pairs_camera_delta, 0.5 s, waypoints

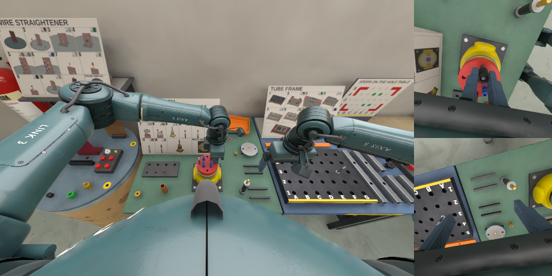R 242 102 473, 0 65 76, -100 0 0, 104. L 34 82 558, 1 66 75, -1 75 -66, 17. Base. Head 0 49. Camera 644, 0 -66 -75

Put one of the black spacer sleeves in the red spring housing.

L: position x=+0 y=+13 z=+15 rotation rx=+0.1 ry=+0.0 rz=+0.0 grip=-17 | base forward=+0 left=+0 turn_left=+0.0 | head pan=-0.1 tilt=-0.1
